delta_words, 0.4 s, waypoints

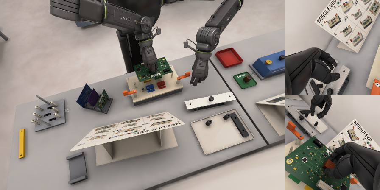R 12 602 472, 0 100 0, 32 0 -95, 17, tips 13 23 105, 21 52 106, 5 53 105, -9 36 47, -19 35 42. L 202 603 386, 0 100 0, 20 0 98, 16, tips 13 -25 104, 20 -54 106, 6 -54 105, -8 -34 56, -18 -32 50. Base. Camera 794, -6 89 46, 100 7 0

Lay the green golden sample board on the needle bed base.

R left 1 tipaway 0 close 15t502515496i498492497m500494498r500500500l500500500 L left 1 tipaway 0t500500500i500500500m500500500r500500500l500500500 B504514490
